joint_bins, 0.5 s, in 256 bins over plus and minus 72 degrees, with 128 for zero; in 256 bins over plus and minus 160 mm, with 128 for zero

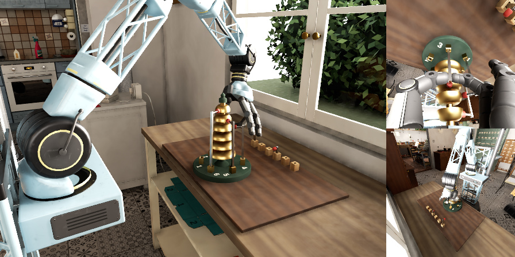R joints -8 38 13 90 -15 75 92, 672 156 153, -30 -22 -93, 43 -90 8, 1, tips 0 -15 157, 30 95 176, 0 10 159, -30 95 177. Torso joints 420. Base. Camera 41 -703 529, 45 83 -33, 88 -48 -2

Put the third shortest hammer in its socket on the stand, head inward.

128 129 128 128 128 127 128 0 128 128 128 128 128 128 128 128 128 128 128 128 128 128 128 128
